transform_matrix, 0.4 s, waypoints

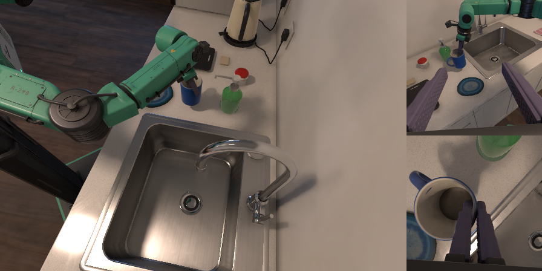R 569 -299 1030, 34 -4 -94, -13 -99 0, 6. L 363 97 1321, 24 -89 -38, -97 -25 -2, 80. Camera 264 -718 1581, 34 39 -85, 82 -56 7
right matrix: 0.930 -0.130 0.343 0.569 -0.122 -0.992 -0.044 -0.299 0.346 -0.001 -0.938 1.030; gripper: 0.006
left matrix: 0.076 -0.968 0.239 0.363 -0.371 -0.250 -0.894 0.097 0.926 -0.021 -0.378 1.321; gripper: 0.080

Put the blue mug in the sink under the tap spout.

right matrix: 0.853 -0.415 0.316 0.470 -0.391 -0.910 -0.139 -0.412 0.345 -0.004 -0.938 1.029; gripper: 0.000
left matrix: 0.075 -0.968 0.240 0.363 -0.371 -0.250 -0.894 0.097 0.926 -0.022 -0.378 1.321
